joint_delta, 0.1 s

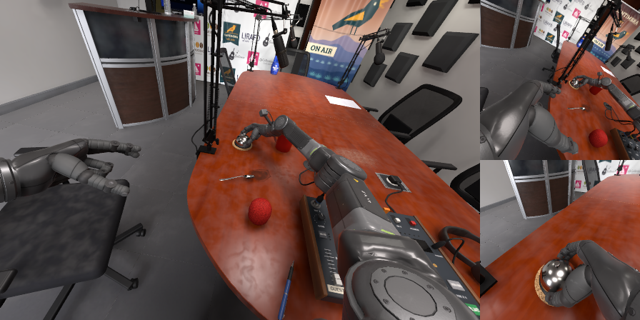R joints 76 59 -56 44 104 -44 11, 679 -548 27, 30 53 -79, 87 -50 0, 70, tips 15 5 124, 24 89 125, 6 91 125, -10 43 56, -22 42 51. L joints 68 23 -36 111 75 -66 68, 483 -61 229, -34 -83 -44, -93 36 4, 96, tips 15 11 123, 24 -104 125, 6 -104 125, -10 -40 66, -21 -39 60. Torso joints 148. Camera 176 -58 483, 55 -54 -64, -61 -78 13

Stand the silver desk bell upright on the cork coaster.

R499499500499500500500494t500501500i500500500m500500500r500500500l500500500 L500500500499500500500500t500501500i500500500m500500500r500500500l500500500
